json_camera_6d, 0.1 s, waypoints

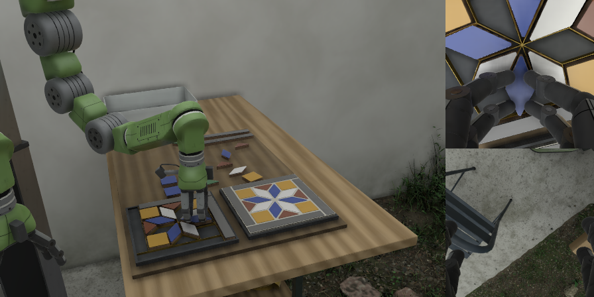R -356 232 728, 5 91 41, 49 -38 78, 126, tips 18 -74 147, 18 74 147, -18 74 147, -18 -74 147. L -67 168 1051, 4 91 41, 6 -41 91, 8, tips 19 11 146, 18 -13 146, -18 -12 146, -18 13 146. Base. Camera 630, -5 -91 -41
{"right": {"position": [-0.356, 0.232, 0.728], "rotation": [-0.869, -0.167, 0.467, 0.493, -0.378, 0.783], "gripper": 0.126, "thumb": [0.018, -0.074, 0.147], "index": [0.018, 0.074, 0.147], "middle": [-0.018, 0.074, 0.147], "ring": [-0.018, -0.074, 0.147]}, "left": {"position": [-0.067, 0.168, 1.051], "rotation": [-0.997, 0.014, 0.077, 0.065, -0.410, 0.910], "gripper": 0.008, "thumb": [0.019, 0.011, 0.146], "index": [0.018, -0.013, 0.146], "middle": [-0.018, -0.012, 0.146], "ring": [-0.018, 0.013, 0.146]}, "base": [0.000, 0.000, 0.000]}

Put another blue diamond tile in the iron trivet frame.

{"right": {"position": [-0.356, 0.232, 0.728], "rotation": [-0.868, -0.166, 0.467, 0.494, -0.378, 0.783], "gripper": 0.126, "thumb": [0.018, -0.074, 0.147], "index": [0.018, 0.074, 0.147], "middle": [-0.018, 0.074, 0.147], "ring": [-0.018, -0.074, 0.147]}, "left": {"position": [-0.067, 0.170, 1.053], "rotation": [-0.996, 0.015, 0.083, 0.070, -0.411, 0.909], "gripper": 0.000, "thumb": [0.018, 0.001, 0.141], "index": [0.018, 0.005, 0.138], "middle": [-0.018, 0.003, 0.139], "ring": [-0.018, -0.003, 0.139]}, "base": [0.000, 0.001, 0.000]}
